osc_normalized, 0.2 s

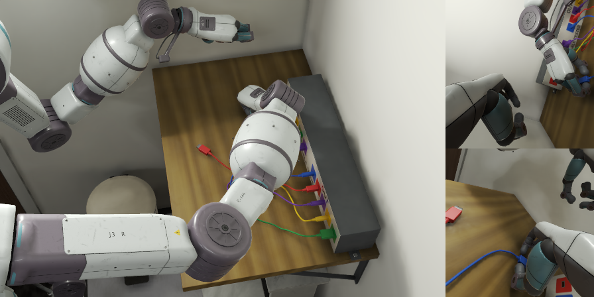R 676 299 1, 16 12 -98, -37 93 6, 14, tips 24 34 133, 26 83 135, 9 54 93. L 652 445 179, 55 42 -72, -81 45 -36, 5, tips 24 -40 133, 27 -77 135, 9 -54 93. Base. Camera 418 -640 1205, 10 58 -81, 98 -18 -1

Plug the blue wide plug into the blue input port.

[-0.002, 0.001, -0.001, 0.008, 0.012, 0.001, 0.88, 0.000, 0.019, 0.000, 0.000, -0.019, 0.000, 0.000, 0.000, 0.000, 0.000, 0.000, 0.000, 0.000, 0.000, 0.000, 0.91, 0.000, 0.000, 0.000, 0.000, 0.000, 0.000, 0.000, 0.000, 0.000, 0.000, 0.000, 0.000]
